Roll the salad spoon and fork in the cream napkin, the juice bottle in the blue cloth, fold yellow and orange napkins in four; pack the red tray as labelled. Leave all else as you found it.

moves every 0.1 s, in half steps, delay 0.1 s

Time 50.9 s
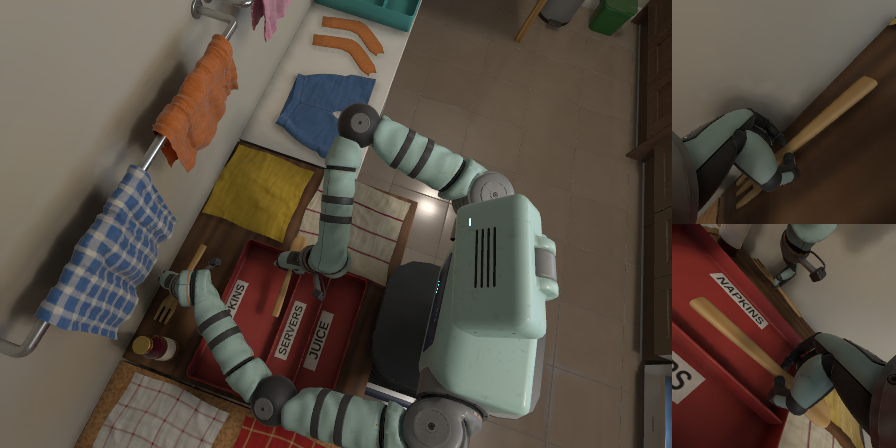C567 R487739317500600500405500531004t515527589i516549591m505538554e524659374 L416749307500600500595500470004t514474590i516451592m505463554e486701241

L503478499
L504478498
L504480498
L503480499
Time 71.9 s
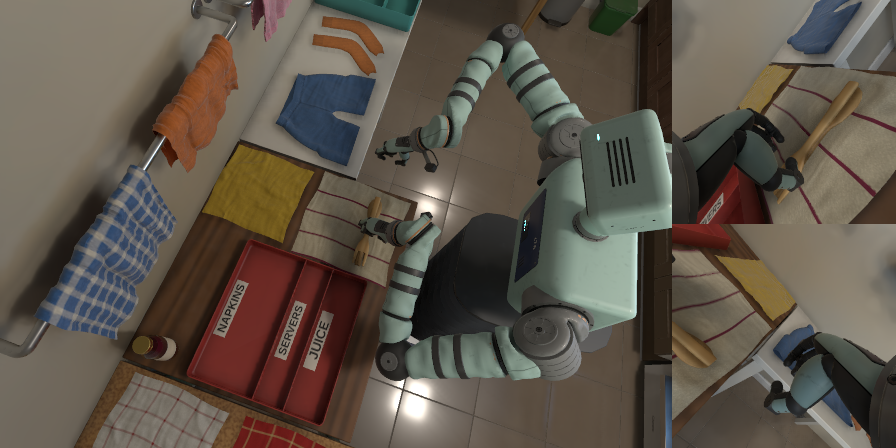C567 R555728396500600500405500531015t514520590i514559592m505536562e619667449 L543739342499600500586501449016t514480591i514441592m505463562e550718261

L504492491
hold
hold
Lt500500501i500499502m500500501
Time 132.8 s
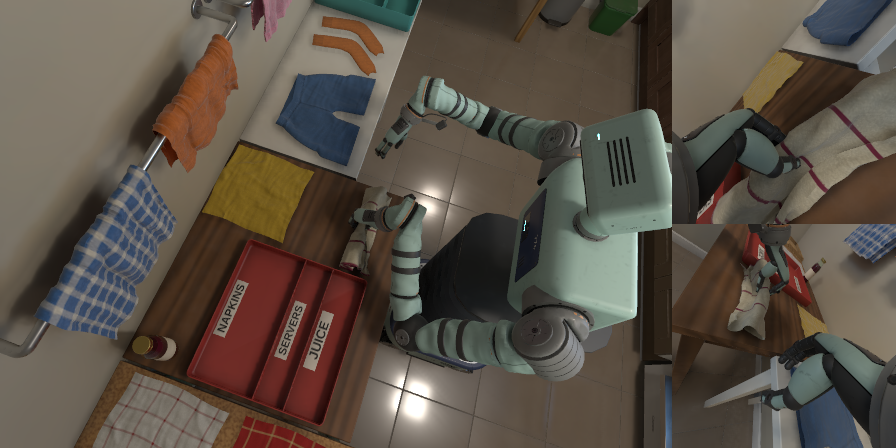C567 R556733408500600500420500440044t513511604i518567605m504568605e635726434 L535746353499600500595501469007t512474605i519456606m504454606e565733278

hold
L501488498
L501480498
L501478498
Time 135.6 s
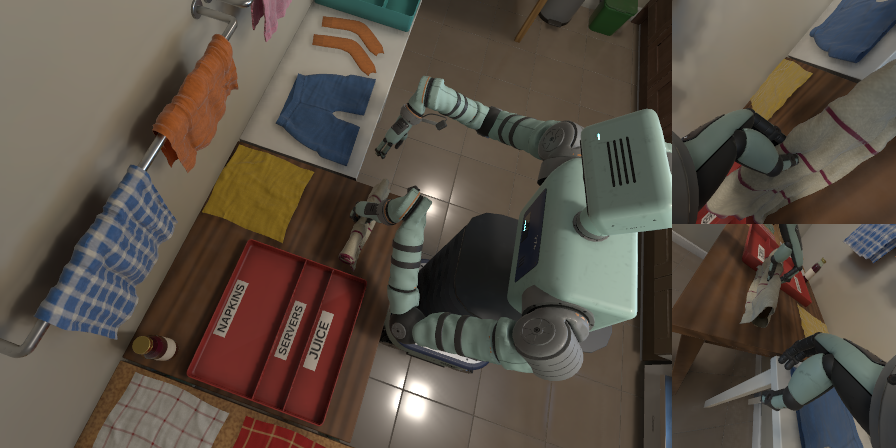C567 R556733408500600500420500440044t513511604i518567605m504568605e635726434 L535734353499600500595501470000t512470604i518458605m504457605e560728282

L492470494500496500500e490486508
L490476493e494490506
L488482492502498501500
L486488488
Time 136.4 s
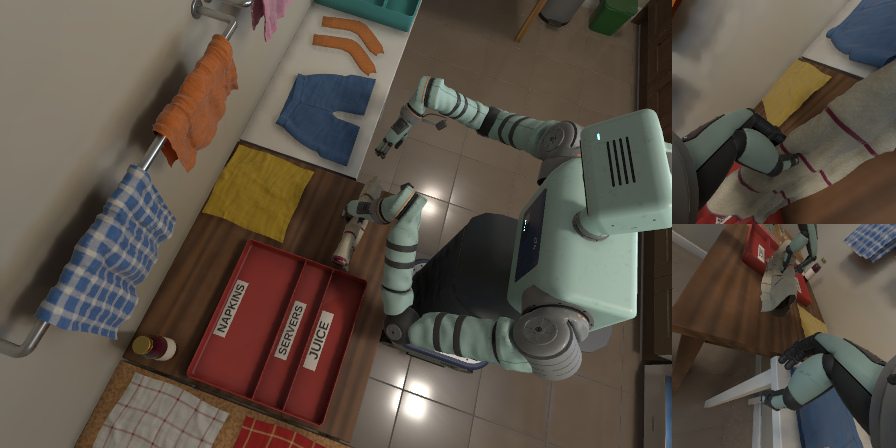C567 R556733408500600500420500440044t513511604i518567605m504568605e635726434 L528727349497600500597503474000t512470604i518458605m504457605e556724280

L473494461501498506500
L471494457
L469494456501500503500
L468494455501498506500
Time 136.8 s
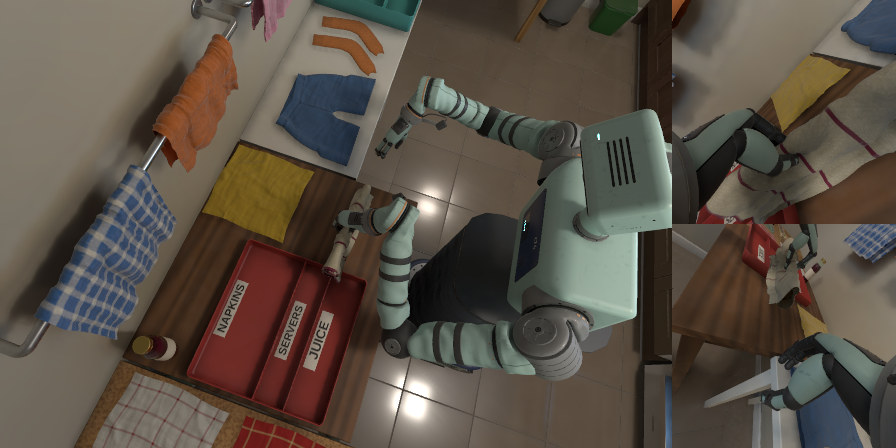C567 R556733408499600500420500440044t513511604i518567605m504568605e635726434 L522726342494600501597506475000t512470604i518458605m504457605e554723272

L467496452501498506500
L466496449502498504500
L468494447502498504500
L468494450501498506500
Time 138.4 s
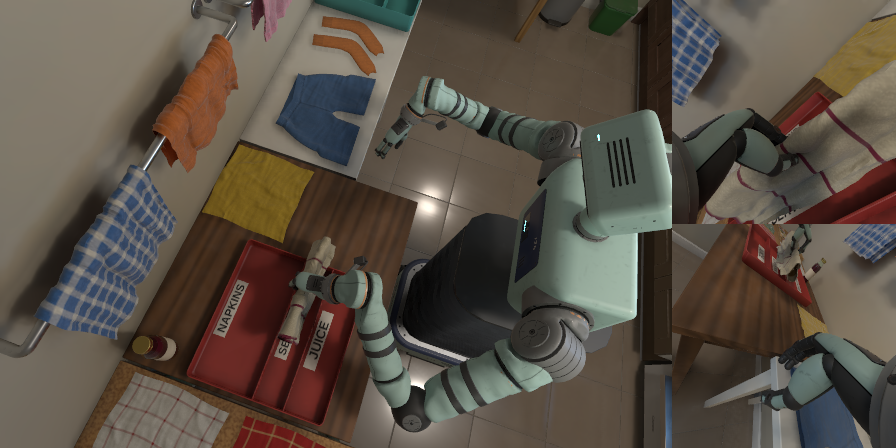C567 R556733408500600500420500440044t513511604i518567605m504568605e635726434 L495726303481598504596520480000t512470604i518458605m504457605e558718236

L480500461501498506500
L482502462501498506500
L482502462501500506500
L482502462501500506500
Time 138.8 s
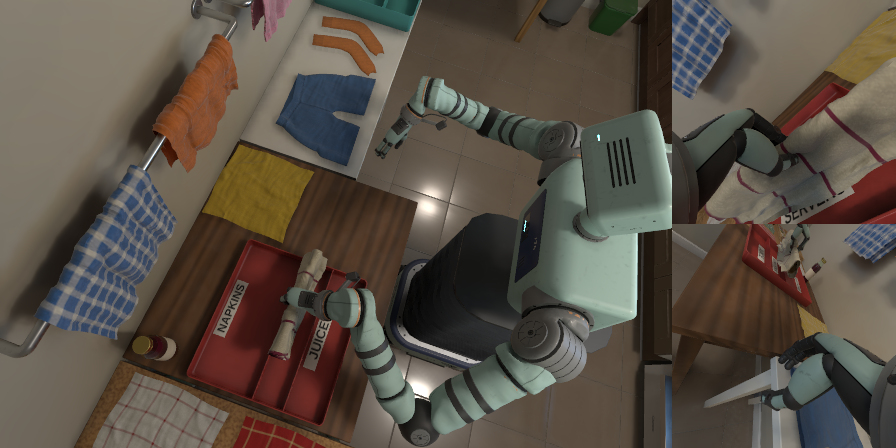C567 R556733408500600500420500440044t513511604i518567605m504568605e635726434 L490727294477597505595523480000t512470604i518458605m504457605e561717230

L485502461499498504500
L485502461499498504500
L485502464501498506500
L493500478
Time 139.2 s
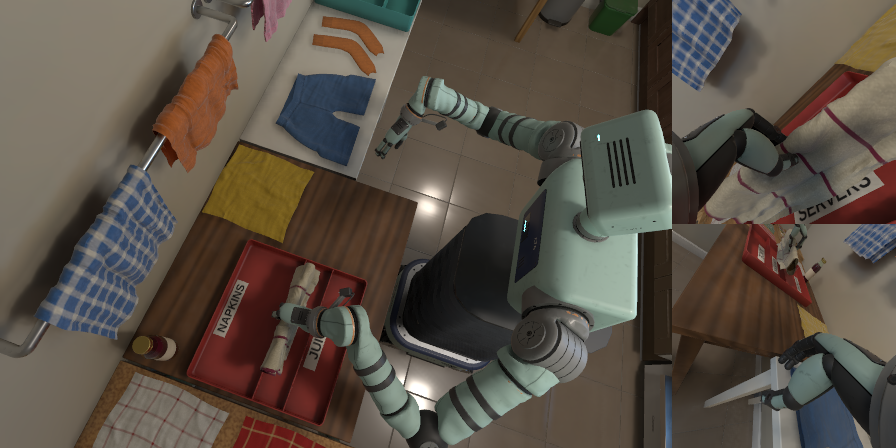C567 R556733408500600500420500440044t513511604i518567605m504568605e635726434 L486728285474596505595527481000t512470604i518458605m504457605e565716224

hold
hold
hold
hold
hold
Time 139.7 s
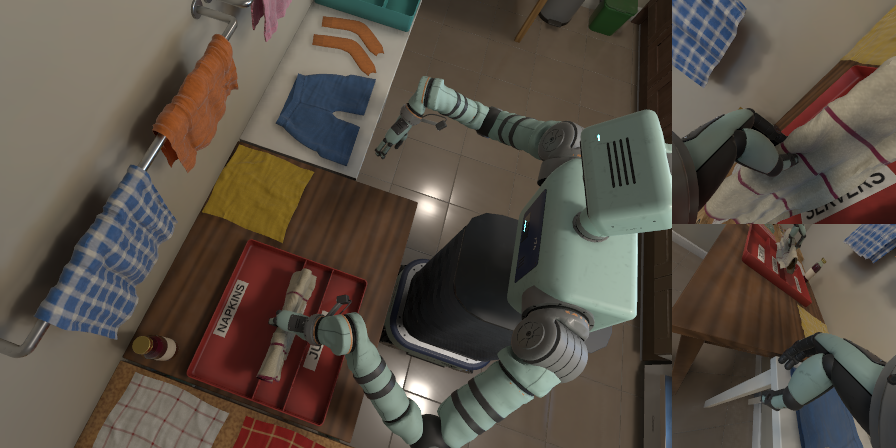C567 R556733408500600500420500440044t513511604i518567605m504568605e635726434 L484729283472596505594528482000t512470604i518458605m504457605e566716223

L503496502
hold
hold
hold
L506502499
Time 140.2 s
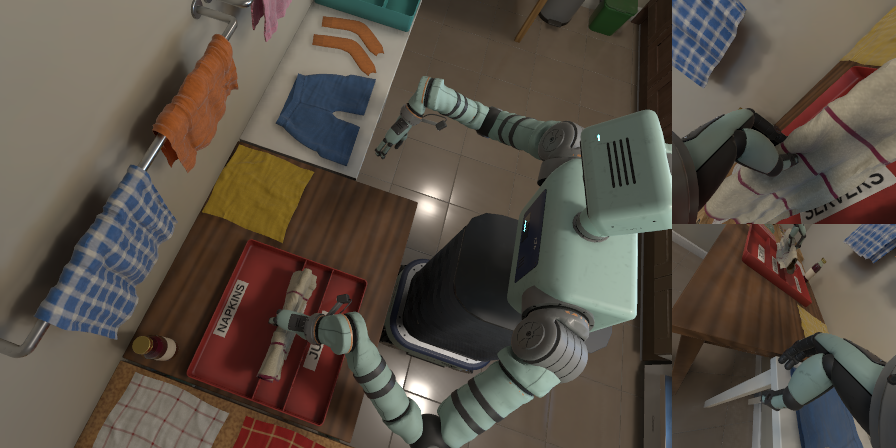C567 R556733408500600500420500440044t513511604i518567605m504568605e635726434 L485729283472596505594528482000t512470604i518458605m504457605e566716223

L508508496501502503500
L511508495
L511508495501500503500
L508510496
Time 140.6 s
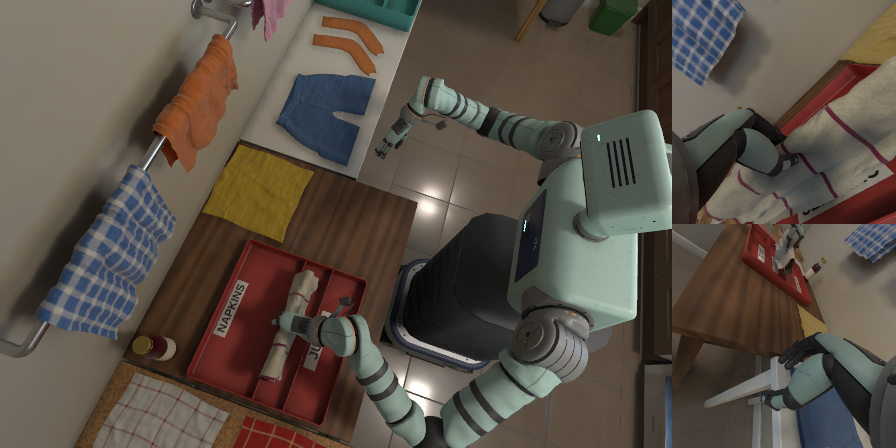C567 R556733408500600500420500440044t513511604i518567605m504568605e635726434 L486731282471596505594529481000t512470604i518458605m504457605e568717222

L507510497501500503500
L506510499
L504510501
L503512499
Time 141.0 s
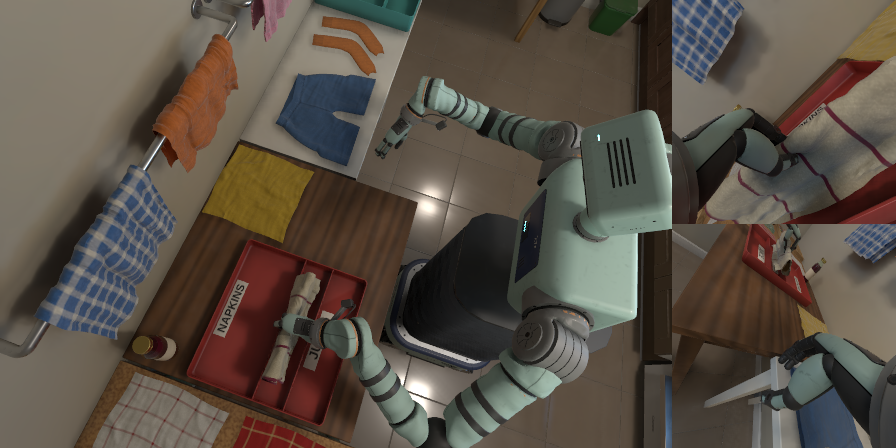C567 R556733408500600500420500440044t513511604i518567605m504568605e635726434 L487734282470595506593531481000t512469604i518458605m504457605e570719221

L504512498
L504512498
L503510499
L503510499
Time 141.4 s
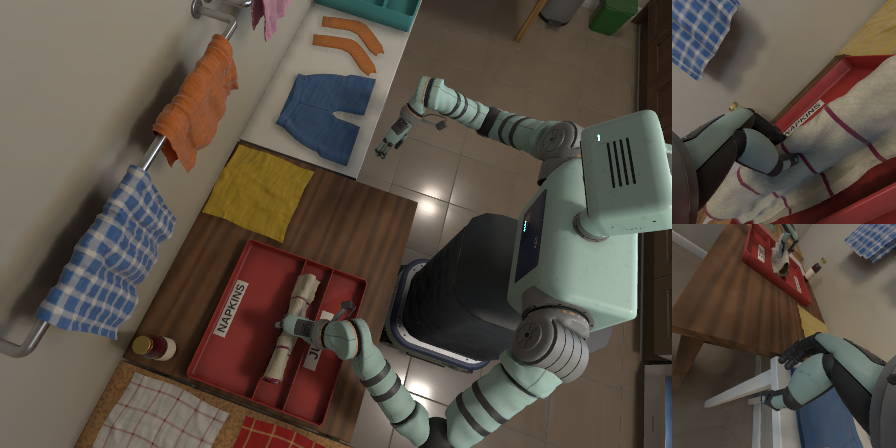C567 R556733408500600500420500440044t513511604i518567605m504568605e635726434 L487737282470595506593531481000t512470604i518458605m504457605e571720221

L506508499499502497500
L508506498499502494500
L509506497500500493500
L512506496498500492500
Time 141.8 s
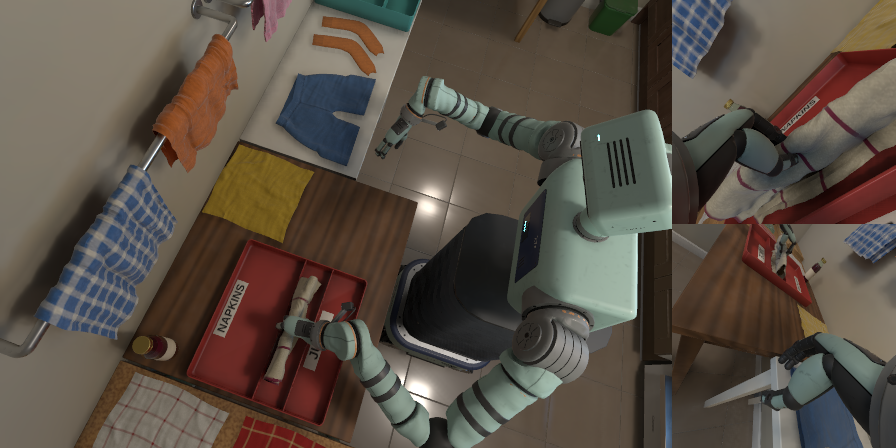C567 R556733408500600500420500440044t513511604i518567605m504568605e635726434 L488740281473596506594528480000t512470604i518458605m504457605e572721221

L512504496498500492500
L512504496498500492500
L512506496498500492500
L511506498498500489500
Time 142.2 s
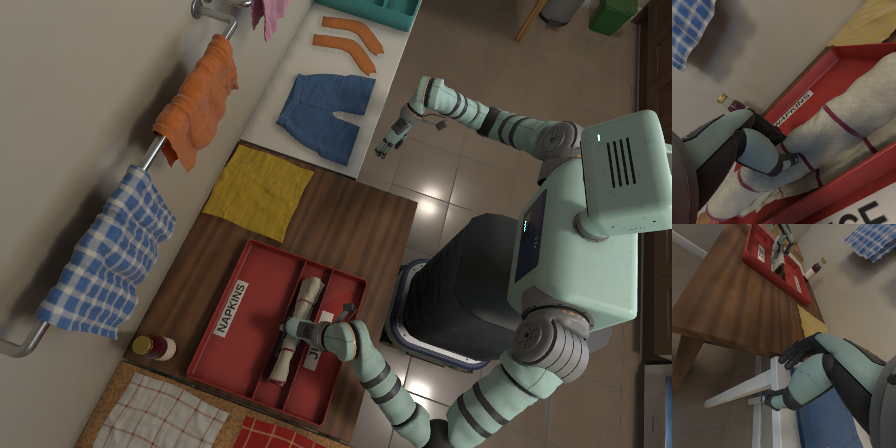C567 R556733408500600500420500440044t513511604i518567605m504568605e635726434 L491742280479598504596522480000t512469604i518458605m504457605e572720220

L511506498497500486500
L509506497495500485500
L509504497497500486500
L507502497
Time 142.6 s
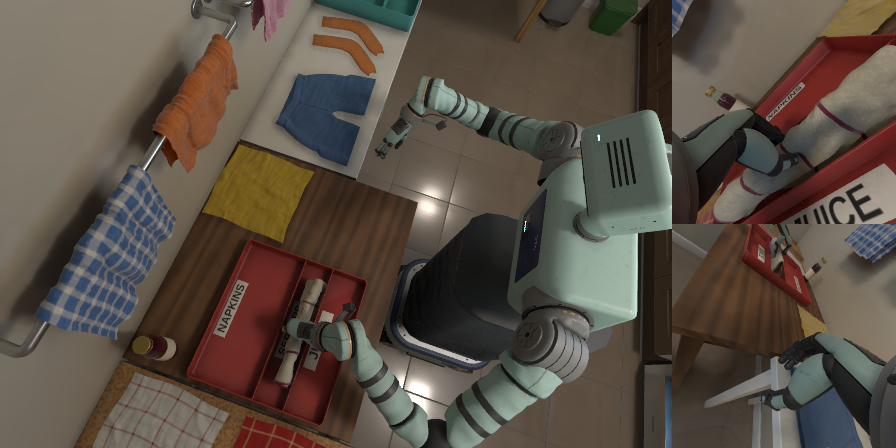C567 R556733408500600500420500440044t513511604i518567605m504568605e635726434 L493744280489599502597511480000t512469604i518458605m504457605e571718220

hold
hold
hold
hold
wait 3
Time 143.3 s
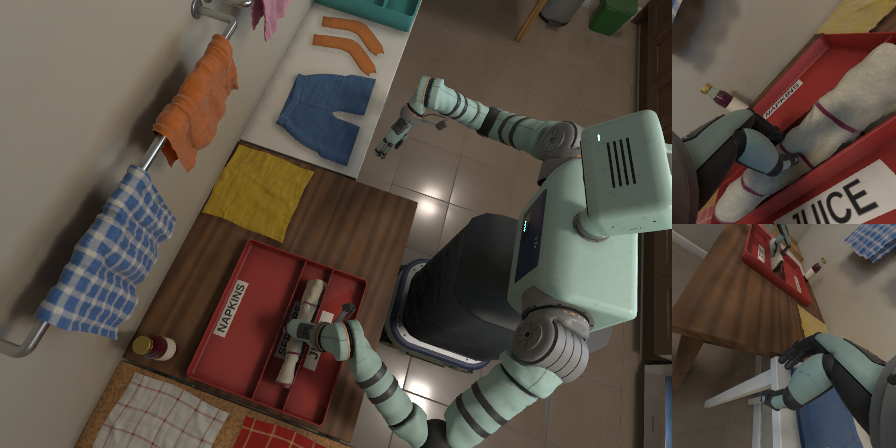C567 R556733408500600500420500440044t513511604i518567605m504568605e635726434 L493745280491600502597509480000t512469604i518458605m504457605e570718220

hold
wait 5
L502498501498500499500
L500500500
L500502500499500497500
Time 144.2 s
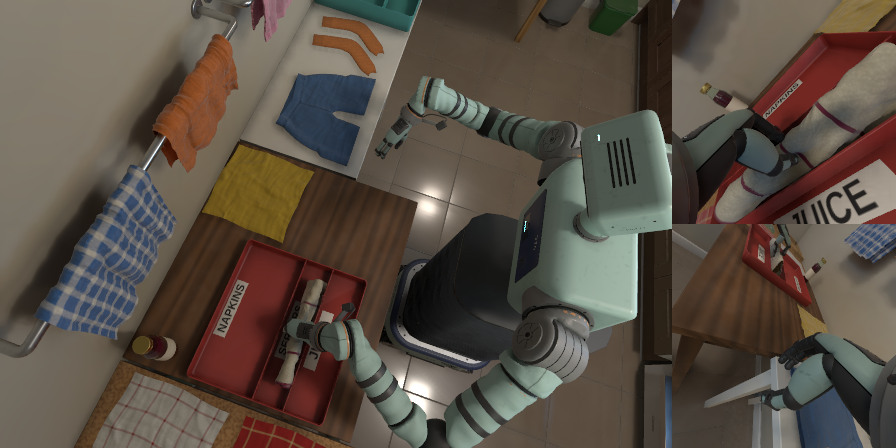C567 R556733408500600500420500440044t513511604i518567605m504568605e635726434 L493745280491600502598509480000t512469604i518458605m504457605e570718220

L502502501499500494500
L500502500
L500502500499502497500
L500502500499502497500
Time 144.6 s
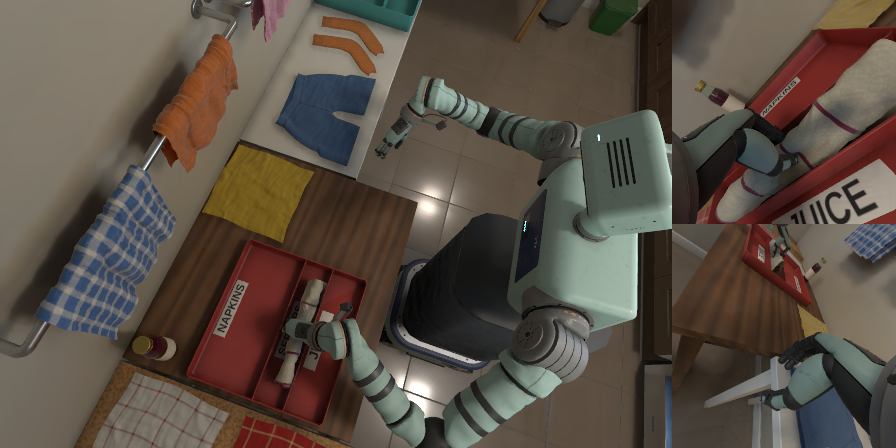C567 R556733408500600500420500440044t513511604i518567605m504568605e635726434 L493746280494600501598506479000t512469604i518458605m504457605e569718221

L500502500499500497500
L500502500499500497500
L500502500498502496500
L499502502
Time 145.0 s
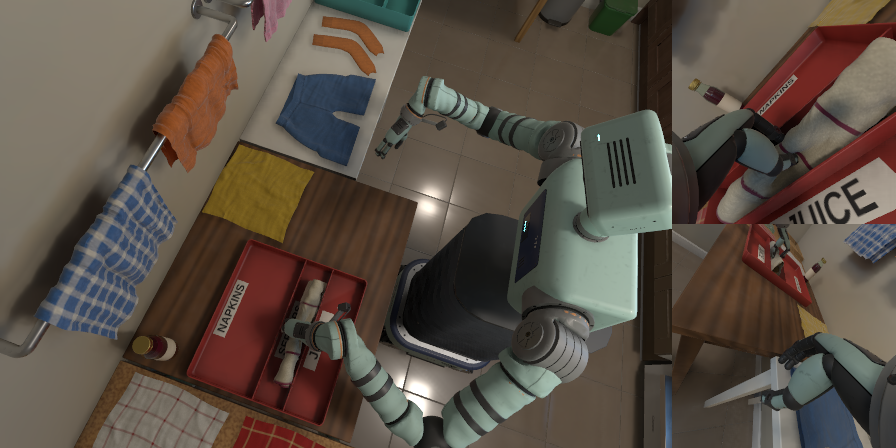C567 R556733408500600500420500440044t513511604i518567605m504568605e635726434 L493747280497600501598503479000t512469603i518458605m504457605e568718222

L499502502499500497500
L502502501499500497500
hold
hold
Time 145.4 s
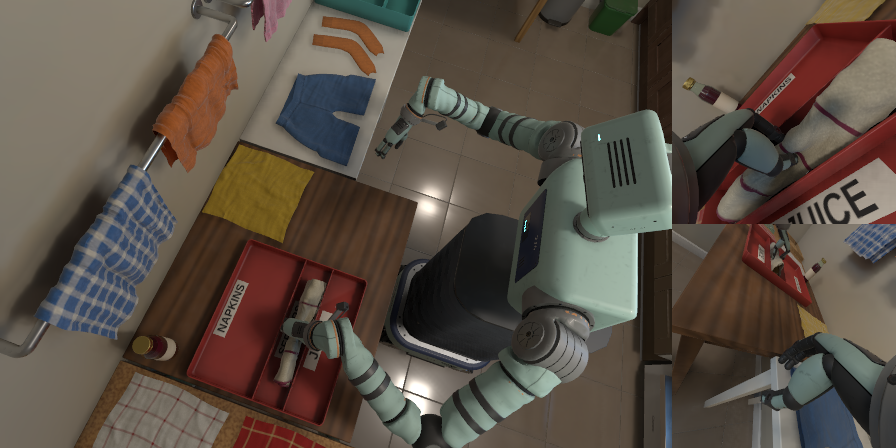C567 R556733408500600500420500440044t513511604i518567605m504568605e635726434 L492748280499600500598501478000t512469603i518458605m504457605e567717223

Lt502483494
Lt502488496i499508497m500502498
L501498498t501499499i499496499m499494499
Lt501507501i499486501m499489500
Lt500509501i499483501m500488501
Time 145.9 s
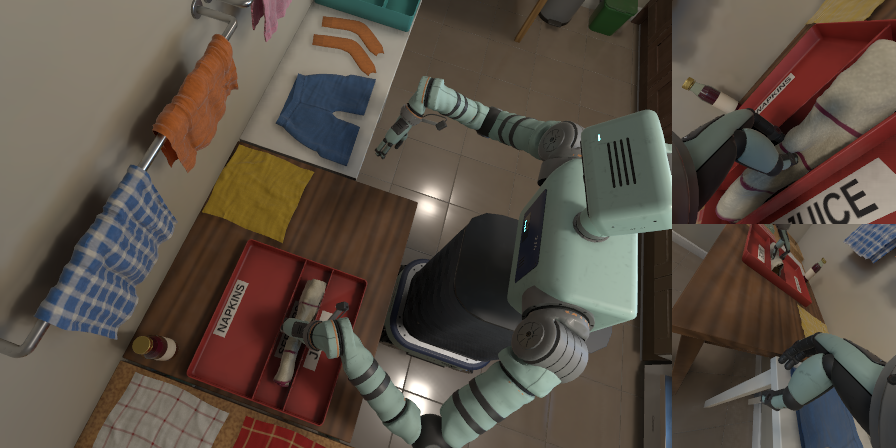C567 R556733408500600500420500440044t513511604i518567605m504568605e635726434 L492748280500600500598500478000t512469603i519457606m504455605e567717223

Lt500510502i499487500
Lt500505500i500496499m500497500
Lt500501500m500499500
hold
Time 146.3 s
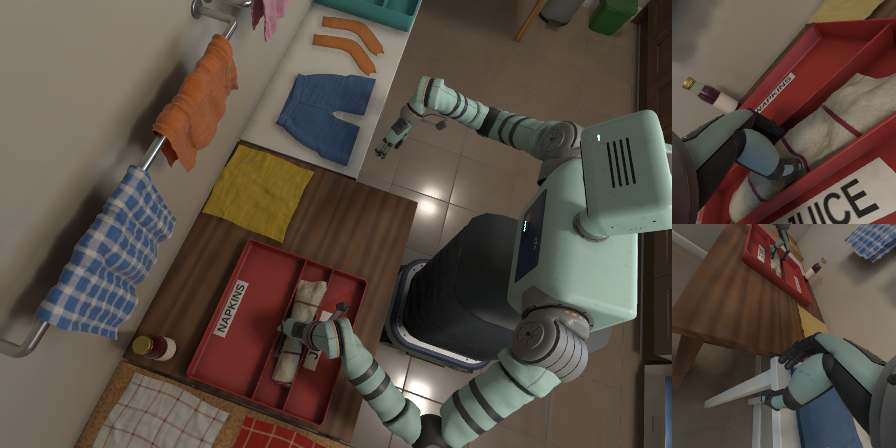C567 R556733408500600500420500440044t513511604i518567605m504568605e635726434 L492748280499600500598501478022t513478605i517442605m504444605e567717223

Li500501500
hold
L502496501
L500494500m500499500
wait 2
